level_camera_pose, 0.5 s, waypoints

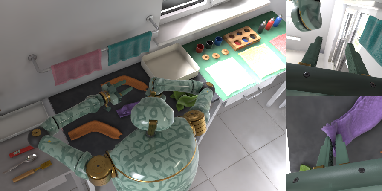R 151 1385 864, 0 100 0, -82 0 57, 7. L -11 1168 845, 79 5 61, -61 1 79, 45. Base. Camera 1451, 5 83 56, 100 -6 0
R538846466500600500418500557007 L497792461579505561439501579045 B500500500

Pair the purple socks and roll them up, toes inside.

R521800474500600500433500574007
